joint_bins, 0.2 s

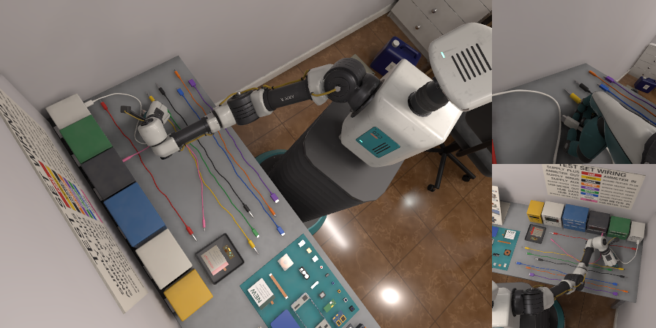R joints 25 36 50 -7 -99 153, 329 -669 -4, 10 -41 -90, -97 -24 0, 6, tips 18 28 105, 19 54 108, 6 44 74, -10 41 66, -21 39 60. Torso joints 335. Base. Camera 638 -206 1118, -34 -5 -94, -61 77 18

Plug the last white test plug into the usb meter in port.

128 128 128 128 128 128 8 128 131 128 128 127 126 128 128 128 128 128 128 128 128 128 128 128 128 128
